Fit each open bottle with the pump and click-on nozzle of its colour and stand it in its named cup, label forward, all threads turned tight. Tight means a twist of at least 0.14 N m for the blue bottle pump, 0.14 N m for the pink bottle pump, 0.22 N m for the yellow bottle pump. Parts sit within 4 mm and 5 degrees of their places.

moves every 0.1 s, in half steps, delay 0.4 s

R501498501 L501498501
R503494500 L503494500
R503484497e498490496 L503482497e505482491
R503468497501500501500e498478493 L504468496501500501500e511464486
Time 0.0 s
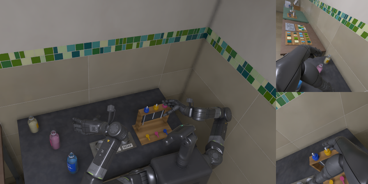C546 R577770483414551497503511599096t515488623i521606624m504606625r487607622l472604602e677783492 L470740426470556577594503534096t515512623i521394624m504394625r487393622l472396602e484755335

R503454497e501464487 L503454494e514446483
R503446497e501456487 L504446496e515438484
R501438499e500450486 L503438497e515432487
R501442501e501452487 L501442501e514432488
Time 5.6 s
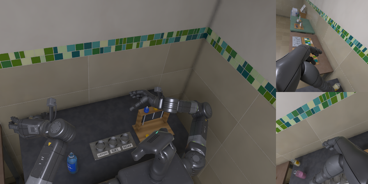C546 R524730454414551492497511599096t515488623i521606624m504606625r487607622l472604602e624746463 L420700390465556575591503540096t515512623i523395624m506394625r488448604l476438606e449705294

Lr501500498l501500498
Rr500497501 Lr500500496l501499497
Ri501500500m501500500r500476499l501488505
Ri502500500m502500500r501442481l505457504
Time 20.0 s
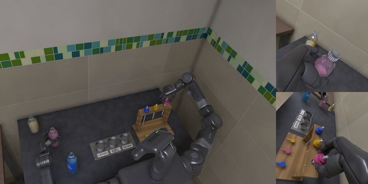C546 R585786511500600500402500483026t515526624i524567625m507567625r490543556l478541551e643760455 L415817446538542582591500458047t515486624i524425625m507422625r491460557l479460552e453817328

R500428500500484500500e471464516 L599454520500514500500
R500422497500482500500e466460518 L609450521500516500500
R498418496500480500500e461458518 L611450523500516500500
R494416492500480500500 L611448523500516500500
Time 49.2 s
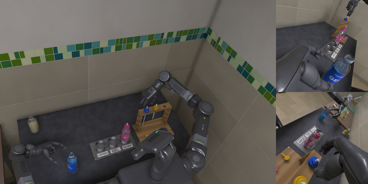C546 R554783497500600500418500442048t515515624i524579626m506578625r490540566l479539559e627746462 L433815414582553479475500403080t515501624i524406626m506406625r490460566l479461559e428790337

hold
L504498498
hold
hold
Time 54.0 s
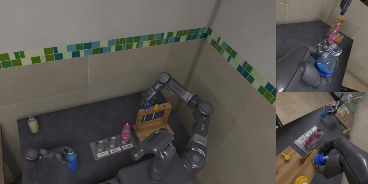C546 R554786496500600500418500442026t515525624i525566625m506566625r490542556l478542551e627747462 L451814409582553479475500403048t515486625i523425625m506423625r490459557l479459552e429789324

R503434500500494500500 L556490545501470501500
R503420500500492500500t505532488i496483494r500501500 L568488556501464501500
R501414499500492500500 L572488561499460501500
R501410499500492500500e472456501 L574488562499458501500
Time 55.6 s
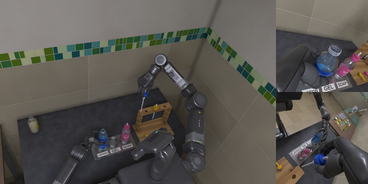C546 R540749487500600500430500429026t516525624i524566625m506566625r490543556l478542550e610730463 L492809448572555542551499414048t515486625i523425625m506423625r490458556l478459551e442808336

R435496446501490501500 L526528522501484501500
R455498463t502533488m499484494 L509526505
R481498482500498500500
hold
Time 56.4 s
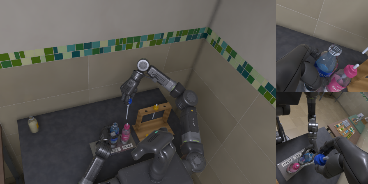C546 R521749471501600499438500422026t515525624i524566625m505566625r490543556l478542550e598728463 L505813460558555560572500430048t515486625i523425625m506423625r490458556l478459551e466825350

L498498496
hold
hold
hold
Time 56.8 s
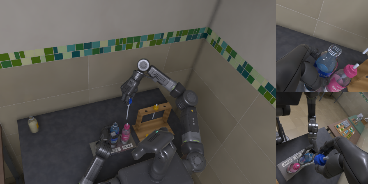C546 R521749472500600499438500422026t515525624i524566625m505566625r490543556l478542550e598728463 L505813460558555560571500430047t514486624i523425625m506423625r490457556l478459551e466825350

R475498479501496501500 L499502499499498499500
R450498460501492501500 L497506500497498497500
R435498446500490500500 L497514500497498497500
R439500450500492500500e450492491 L497520497
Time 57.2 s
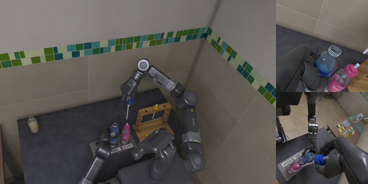C546 R521749472500600499438500422026t515525624i524566625m505566625r490543556l478542550e598728463 L505813460558555560571500430047t514486624i523425625m506423625r490457556l478459551e466825350

R449504457500492500500 L500524497t505465491
R462510467 L503524497
R478518479500496500500 L501522499
R490524488 L501522499
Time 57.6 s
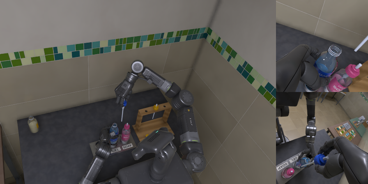C546 R511750464500600499442500419026t515525624i524566625m505566625r490543556l478542550e589728462 L504816460558556559572498431047t513486624i523425625m506423625r490457556l478459551e467825349

R497518494 L501514499
hold
L501498499
hold
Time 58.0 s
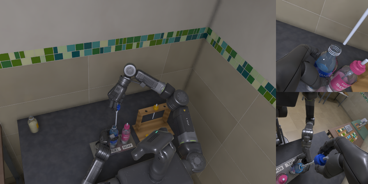C546 R505752460500600500444500417026t515525624i524566625m505566625r490543556l478542550e585728461 L504820460558556559572498431048t515486624i523425625m506423625r490457556l478459551e468826347

hold
hold
R501516499503500503500
R499538499504500504500
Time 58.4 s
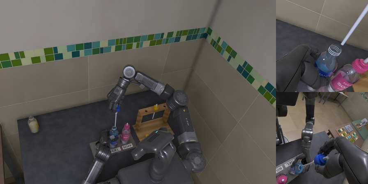C546 R505754459500600499444500417026t515525624i524566625m505566625r490543556l478542550e585729462 L504822460558556559572498431048t515486624i523425625m506423625r490457556l478459551e468826346

R499562499504498504500e514530511
R501574499501494501500e510532510
R501588499500486500500
R503596497500478500500
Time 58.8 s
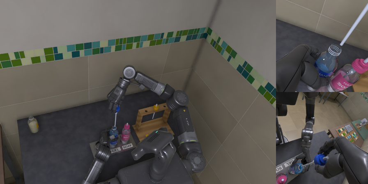C546 R505756459499600500444500417026t515525624i524566625m505566625r490543556l478542550e585730462 L504822460558556559572498431048t515486624i523425625m506423625r490457556l478459551e468826346

R501598496501470501500
R503594497501470501500t502532488m500483493e480550503
R503590497500470500500e479544499 Le493498502
R501582499500474500500e474540498
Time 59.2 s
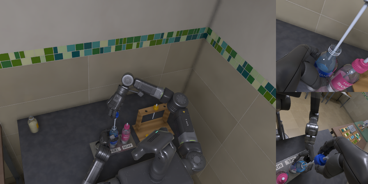C546 R504774460498600501451500413026t515525624i524566625m505566625r490543556l478542550e587739464 L505822460558556559572498431048t515486624i523425625m506423625r490457556l478459551e468826346

R501560499500480500500
R501546499500488500500
R503532497500494500500
R503528497500502500500
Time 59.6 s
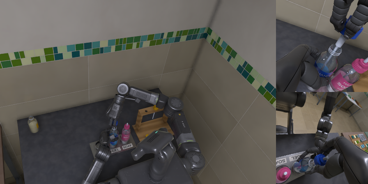C546 R505790459498600501467500406026t514525624i524566625m506566625r490543556l478542550e584747464 L504822460558556559572498431048t515486624i523425625m506423625r490457556l478459551e468827347

R501518499500538500500
R501506499501578501500e577496515
R501506499501606499500
R501504499500612500500e589472511
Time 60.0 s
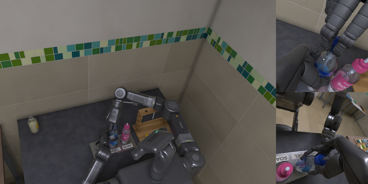C546 R504799459498600501475500403026t514525624i524566625m506566625r490543556l478542550e582752464 L504822460558556559572498431048t515486624i523425625m506423625r490457556l478459551e467826346

R499504499500608500500
R499504499500598500500t506533488e552436497
R497504500500590500500
R497504500500584500500
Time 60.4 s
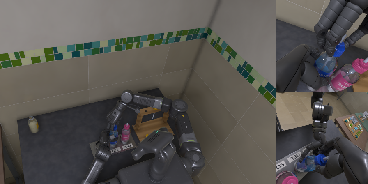C546 R504800459499600503425501433026t513525624i524565625m506566625r490543556l478542550e596750466 L505822460558556559572498431047t515486624i524425625m506423625r490457556l478459551e467826346

R499504499500578503500e500436489
R499504499501578501500e486434486
R500504500500580500500
R499504501500582500500
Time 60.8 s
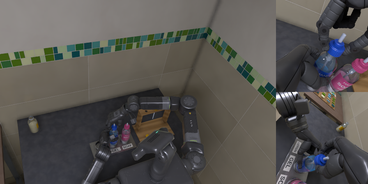C546 R504800459501600503401502488026t513525624i524565625m506566625r490543556l478542550e604738465 L504822460558556559572498431047t515486624i524425625m506423625r490457556l478459551e467826347

R499504501500590500500e450480491
R499504501500602500500
R499504501500612500500e413484484
R497504503501614499500
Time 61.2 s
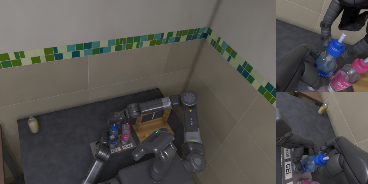C546 R504800459502600502407501538026t513525624i524565625m506566625r490543556l478542550e600729463 L505822460558556559572498431047t515486624i524425625m506423625r490457556l478459551e467826346

R500504503501614499500t507533488e400494474
R502504504501616499500
R503504503501614499500
R503504503501614499500t506531490i498486496m500485494e414522471
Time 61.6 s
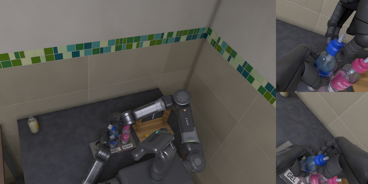C546 R503800460503600500453502588026t513525624i523565625m506566625r490543556l478542550e586725461 L504822460558556559572498431047t515486624i524425625m506423625r490457556l478459551e467826347

R503504500501584499500t502514497i499493499m500493498
R503504500501544499500t499500500i500501500m500500501 Lt502465491
R503504500500514500500t500499500m500501500
Rt501499500i500502500m500502500
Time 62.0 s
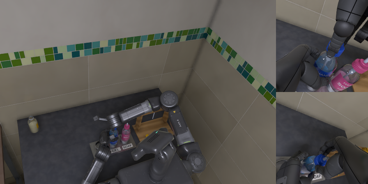C546 R504800460503600498516502599026t514524624i523565625m506566625r490543556l478542550e573726457 L504822460558556559572498431047t515486624i524425625m506423625r490457556l478459551e467826347

R503502500t501499500i500503500m500503500
Rt501499500i500503500m500503500
Ri500502500
R501496499500498500500t501499500
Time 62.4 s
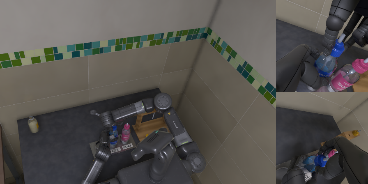C546 R504801460503600497543501590031t513521624i524566625m506567625r490543556l478542550e565729454 L504822460558556559572498431047t515486624i524425625m506423625r490457556l478459551e467826347

R501496499501470501500t501496500i500505501m500506500r500499502l500499501
R503496500501430501500t501497500r500498506l501498505
R504498498500400503500t501498500i500505500r500499504l500498504e573478525
R506498497499390501500t501500500r500499503l501498506
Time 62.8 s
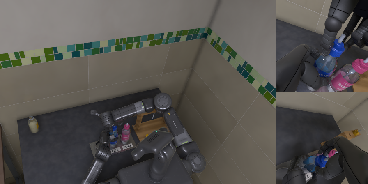C546 R504801460503600497544501590034t514520624i524569625m506570626r490543556l478542550e565729454 L504822460558556559572498431047t515486624i524425625m506423625r490457556l478459551e467826347

R506496497499390501500r500498504
R504496496499388501500t500501500i500501500l501500504e600502526
R503498497500388503500l500500502
R503498497500388503500r500500502e592510516
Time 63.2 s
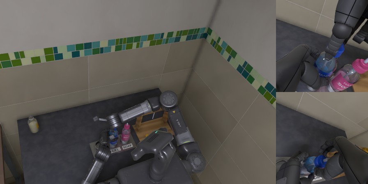C546 R503801461503600499498501600042t515517624i524574625m506575626r490541561l478540555e572727457 L504822460558556559572498431047t515486624i524425625m506423625r490457556l478459551e467826346

R504498498497398503500l500500501e572504508
R501496499497410503500r500501501
R500496500497422503500r500501501
R500496500499426501500
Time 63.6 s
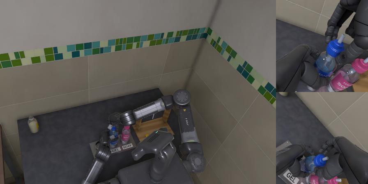C546 R504801460502600501431501572042t515518624i524575625m506576626r490539564l479539559e590726462 L504822460558556559572498431047t514486624i524425625m506423625r490457556l478459551e467826346

R500496500499428501500e520554514
R500498497500426503500e513590518
R501498499500420500500e500618517
R503500497500410500500e479616510
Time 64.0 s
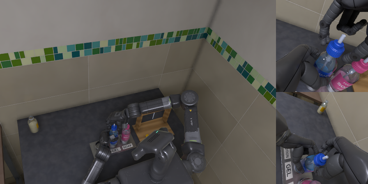C546 R504801460501600500402501522042t515518624i524575625m506576626r490540566l479539560e601728463 L505822460558556559572498431047t514486624i524425625m506423625r490457556l478459551e467826346

R501498499500398500500
R500500497499390501500
R500496497499388501500t500505500i500495500m500495500
R500496497500388500500t500508499i500497500m500496499r500500499e392508483
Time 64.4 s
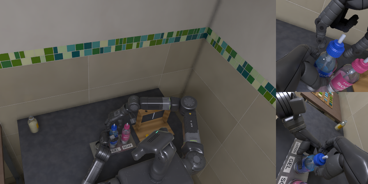C546 R504800460501600500404501472042t515518624i524575625m506576626r490540566l479539560e604743466 L505822460558556559572498431047t514486624i524425625m506423625r490457556l478459551e467826346

R500496497500406500500t500502500i500499500m500498500r499500500
R500496497500444500500t500503500i500498500m500498500
R503498497501480499500t501514497i499492499m500492498r500500498l500500498
Rt503527491i499485496m500486495r500500497l501500497
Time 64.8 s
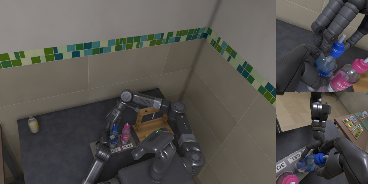C546 R504800460500600499453499412035t515522624i524572625m506572625r490540566l479539560e586756465 L504822460558556559572498431047t514486624i524425625m506423625r490457556l478459551e467826346

Rt503527491i499485496m500486495
Rt503529489i498484496m500485495r500500497l501501497
Rt503530489i497483496m499484495r500500497
Rt503531488i497483495m499484494l500500498
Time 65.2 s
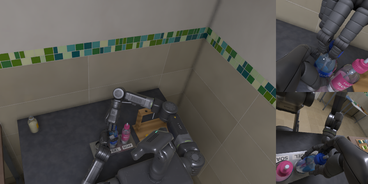C546 R504800460500600499476499403028t515526624i523570625m506569625r490540565l478539559e579756463 L504822460558556559572498431047t514486624i524425625m506423625r490457556l478459551e467826346

Rr500500497l500500498
hold
Rm500485494r500501497l500501498
R501498499501504501500t504535485i498482494m500483493l500501498
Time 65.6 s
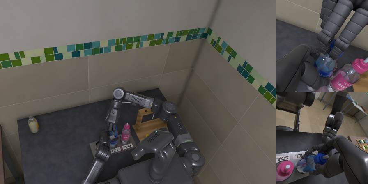C546 R504800460500600499476499403026t515527624i524568625m506568625r490540561l479540555e579755463 L504822460558556559572498431047t514486624i524425625m506423625r490457556l478459551e467826346

R501498499501538501500t505538483i498480493m500482492
R503498500500578500500m499481492r500501499l500501498e582498518
R504498501500606500500m499481492 Lt504465491m500517496
R503498500500612500500i496480493r500501499
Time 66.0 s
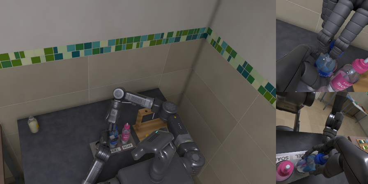C546 R504800460500600499476499403026t515527624i524568625m506568625r490540558l478540553e579755463 L504822460558556559572498431047t514486624i524425625m506423625r490457556l478459551e467826346

R501498499500610500500r500501499e586472508
R500498497501602501500e567448503
R500498497501596501500e545430499
R500498497500588500500
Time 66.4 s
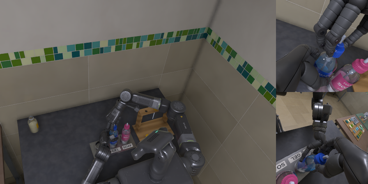C546 R504800460501600500433500426025t515527624i525568625m505567625r490541557l478542551e590755466 L504822460558556559572498431047t514486624i524425625m506422625r490457556l478459551e467826346

R500498497499584501500e513452495
R500500497500584500500e499484499
R501498499500588500500
R500500500500594500500
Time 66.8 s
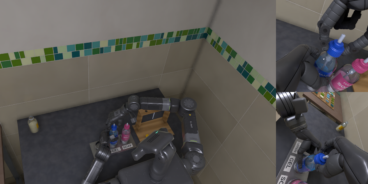C546 R504800460501600500400501490025t515527624i524568625m505567625r490542556l478542551e605743466 L504822460558556559572498431047t515486624i524425625m506423626r490457556l478459551e467826347

R500498500500600500500
R497498500501608499500e421482493
R497498500501612499500
R497498500501616499500
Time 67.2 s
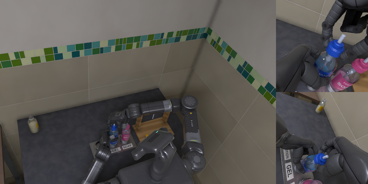C546 R504800460500600499408501538025t515527624i524568625m505567625r490542556l478542551e604741466 L505822460558556559572498431047t515486624i524425625m506423626r490457556l478459551e467826346

R500498500501614499500e396504478
R501498499501616499500
R501498499501614499500e404496467
R501498499501598499500t503525491i498487496m500489496e419476464
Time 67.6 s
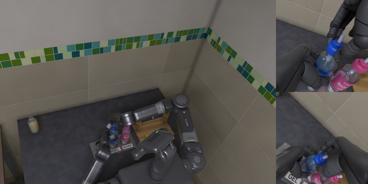C546 R504801460500600499462501593025t515527624i524568625m505567625r490542556l478542551e587738464 L504822460558556559572498431047t515486624i524425626m506423626r490457556l478459551e467825347

R501498499500562497500t501504499i500498499m500498499
Rt500499500i500501500m500501500
R504498498t500499500i500502500m500501500
Rt501499500i500502500m500502500
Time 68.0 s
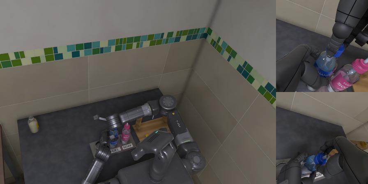C546 R504801460499600500527500596025t515527624i524568625m505567625r490542556l478542551e573739460 L504822460558556559572498431047t516486624i524425626m506423626r490457556l478459551e467826347

Rt501499500i500503500m500502500
R503498500500486500500t501494500i500506500m500506500r500499501l500499501
R501498499499448501500t501492500m501506500r500497503e536482512
R503498500499412501500t501494500i499503500m501504500r500499506l500499504
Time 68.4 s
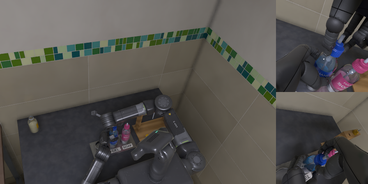C546 R504801460501600500543500590030t514524624i524569625m505569625r490542556l478542551e567737457 L504822460558556559572498431047t516486624i524425626m506423626r490457556l478459551e467825346

R504498498499392501500t500498500r500499505
R504498498500388503500t500501500l501499506e595494527
R504498498500388503500r500500502
R503498497500388500500r500500502l501499504e602504520
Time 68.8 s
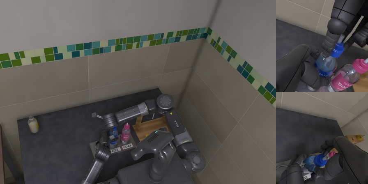C546 R504801460500600499516501599043t515517624i524575625m506575625r490540559l478541552e573734459 L504822460558556559572498431047t516486624i524425626m506423626r490457556l478459551e467826346

R503498497500388500500r500500502
R501498499499392501500r500500502e581510508
R500498500497402503500r500500502l500500501e561502503
R500498500499412501500
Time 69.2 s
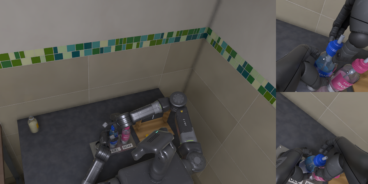C546 R504801460500600499453501588043t515518624i523575625m506575625r490540563l479539558e587733463 L504822460558556559572498431047t515486624i524425626m506423626r490457556l478459551e467826346

R499498499499418501500
R499498499499420501500
R499498499500424503500e506556508
R501498499501416501500e492592509
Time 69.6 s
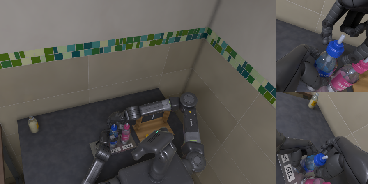C546 R504801460501600500405501532043t515518624i523575625m506575625r490540565l479539560e603735465 L505822460558556559572498431047t515486624i524425626m506423626r490457556l478459551e467826346

R503498500500408500500e472600506 Le500500500
R503500500500398500500
R500502497500392500500
R498496496500390503500t500505500i500496500m500496500
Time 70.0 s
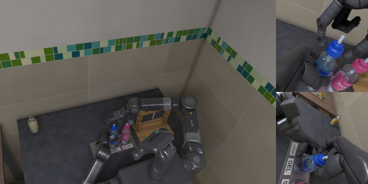C546 R504800460500600500402500480043t515518624i523575625m506575625r490540566l479539560e604745466 L504822460558556559572498431047t515486624i524425626m506423626r490457556l478459551e467825346

R498496496499388501500e395506483
R500498497500410500500i500496500m500496500
R501496499500448500500t500509498i500496499m500496499l500500499
R504498498503482500500t500501500i500499500m500499500l501500500
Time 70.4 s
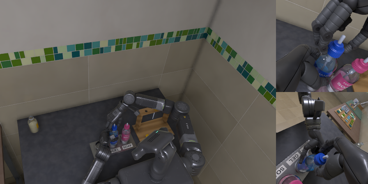C546 R504801460500600499437500422041t515518624i523575625m506575625r490540566l479539560e591757466 L505822460558556559572498431047t515486624i524425626m506423626r490457556l478459551e467826346

Rt500510498i500495499m500495499r500500499l500500499
Rt502523493i499488497m500489496r500500497l500500498
Rt504538484i498481494m499482493l500500497
R500498500500522500500r500500497
